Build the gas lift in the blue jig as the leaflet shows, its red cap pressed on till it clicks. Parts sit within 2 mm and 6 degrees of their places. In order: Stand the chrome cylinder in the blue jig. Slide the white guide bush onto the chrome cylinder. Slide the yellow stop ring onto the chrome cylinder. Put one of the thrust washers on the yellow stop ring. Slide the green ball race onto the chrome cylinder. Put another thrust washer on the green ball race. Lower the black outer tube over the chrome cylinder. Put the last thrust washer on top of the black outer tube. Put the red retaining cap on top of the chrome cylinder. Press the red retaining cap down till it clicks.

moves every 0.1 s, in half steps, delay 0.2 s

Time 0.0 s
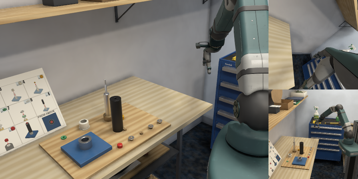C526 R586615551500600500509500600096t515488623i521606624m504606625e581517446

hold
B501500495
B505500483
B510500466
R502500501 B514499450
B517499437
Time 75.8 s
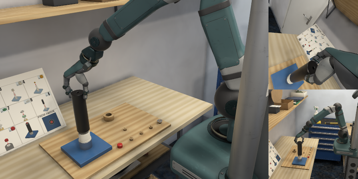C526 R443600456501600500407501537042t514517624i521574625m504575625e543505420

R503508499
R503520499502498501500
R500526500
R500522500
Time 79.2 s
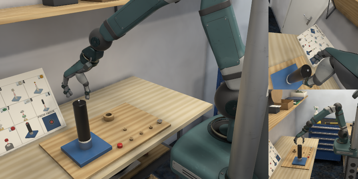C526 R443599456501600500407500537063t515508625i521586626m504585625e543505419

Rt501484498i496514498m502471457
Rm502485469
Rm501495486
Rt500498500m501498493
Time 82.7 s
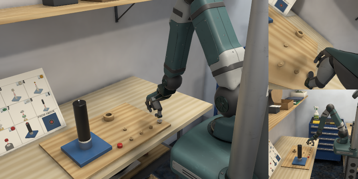C526 R516651499500600500453500589021t516522606i517572607m506544574e546514450

hold
hold
hold
hold
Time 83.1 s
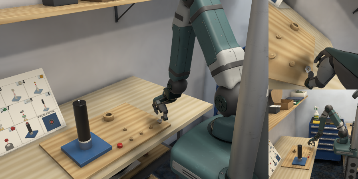C526 R522655501500600500458500591021t516522606i517572607m506544574e547517456

R500514500
R500530500
R499534502
R500528500
R500516500
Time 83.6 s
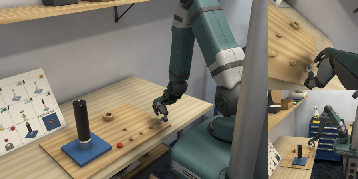C526 R522658501500600500458500591021t516522606i517572607m506544574e546519458

hold
hold
hold
Rt501504500i501495500
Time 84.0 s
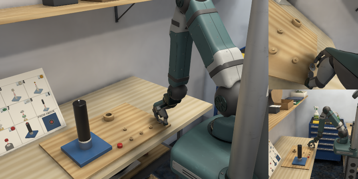C526 R522662501500600500458500591021t516522606i517572607m506544574e544522461

hold
Ri501495500
Rt500503500i500495500
Ri500495500
Rt500502500i500495500
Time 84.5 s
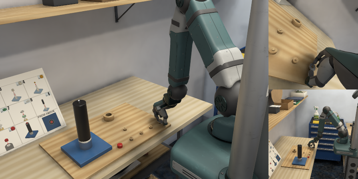C526 R522662501500600500458500591015t517525606i518567607m506544574e544522461

Rt500503500i500495500
Rt500499500i500499500
Rt500502499i500498498m500500497
hold
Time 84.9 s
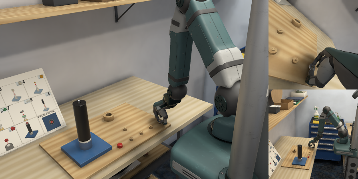C526 R522661501500600500458500591010t517527606i518562608m506544574e544522461

R500490500t501504499i501496499m500500497
R500472500m500500497
R497462498m500500497
R490464494500498500500m500500497
R472462484500492500500
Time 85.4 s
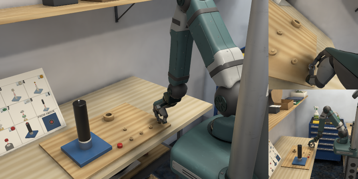C526 R522659501500600500458500591009t518528607i518563608m506544571e545520459

R451448473500484500500i500496498m500500497
R434436463500478500500
R425432458500476500500
R422434456500476500500t499502498m500501498
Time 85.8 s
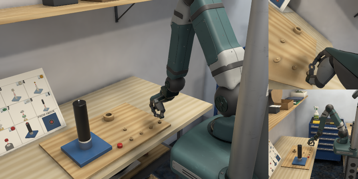C526 R517650499500600500453500588009t518529607i518563608m506544567e546514450

R420434455499476502500
R418434454497476501500
R416436453497476501500
R415436452499476502500
